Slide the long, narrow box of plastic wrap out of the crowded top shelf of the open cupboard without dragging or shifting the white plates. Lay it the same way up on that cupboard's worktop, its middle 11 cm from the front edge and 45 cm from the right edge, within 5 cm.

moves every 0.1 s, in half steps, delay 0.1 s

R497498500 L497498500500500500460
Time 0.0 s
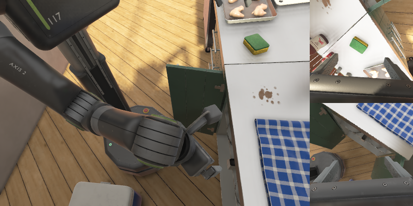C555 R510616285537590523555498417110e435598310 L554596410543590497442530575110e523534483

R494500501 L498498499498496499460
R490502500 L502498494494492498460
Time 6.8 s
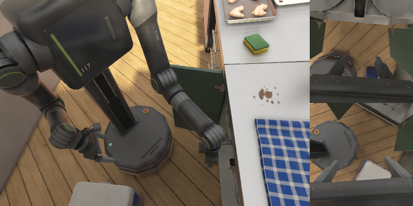C555 R422677311532594513548496412110e357647356 L526702306503600500490500401066e485641368

R499538502e504540498 L500538503e504538498
R499536502e504540498 L499534502e501538498
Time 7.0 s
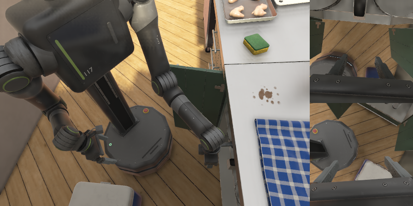C555 R422682311532594513548496412110e357652356 L526707306503600500490500401066e485645368

R499536502e504542498 L499534502e501538498
R499538502e504542498 L499538502e502538497
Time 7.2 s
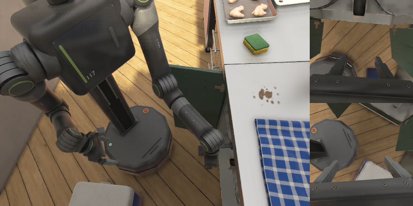C555 R422686311532594513548496412110e357656356 L526711306503600499490500401066e485649368

R499540502e503542500 L500542503e504538498
R499538502e503542500 L502538501e504538498
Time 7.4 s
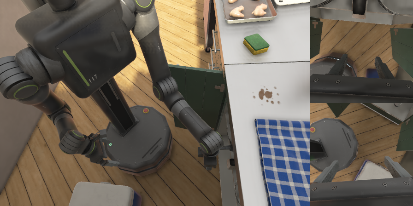C555 R422690311532594513548496412110e357660356 L526716306503600500490500401066e485654368

R499536502e504542498 L500536500e502538497
R500540500e503542500 L499538502e501538498
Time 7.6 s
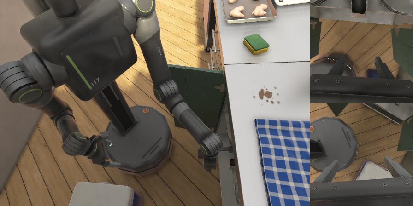C555 R422694311532594513548496412110e357665356 L526720306503600500490500401066e485658368

R500540500e503540500 L499538502e501538498
R500538503e504540501 L499538502e501538498
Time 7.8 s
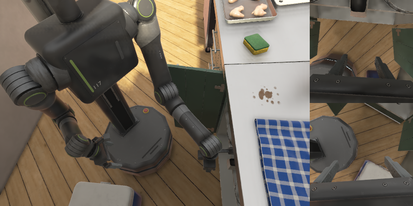C555 R422699311532594513548496412110e357669355 L526725306503600500490500401066e485662368

R500536503e504542501 L499536502e501538498
R499536502e503542500 L500536503e501538498
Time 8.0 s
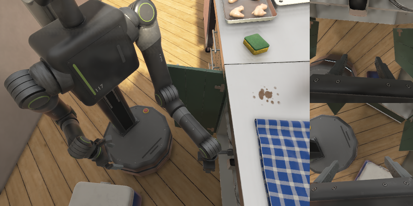C555 R422703311532594513548496412110e358674356 L526729306503600500490500401066e485667368

R499536502e502542497 L500536503e502538497
R499536502e502542497 L499536502e502538497
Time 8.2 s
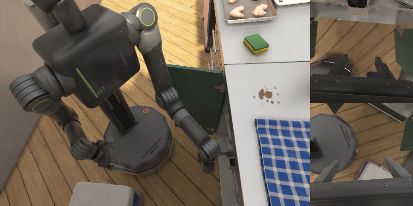C555 R422707311532594513548496412110e358678356 L526733306503600500490500401066e485671368

R500534500e502542497 L499534502e501538498
R500528500e502542494 L500528500e501538498
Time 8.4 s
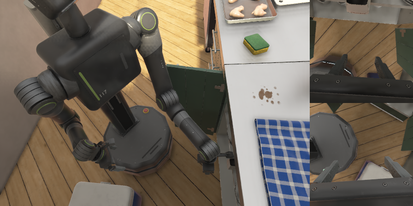C555 R422712311532594513548496412110e358682355 L526737306503600500490500401066e485676368

R499520502e502534494 L500520500e501530498
R499514502e502520497 L499512502e501516498
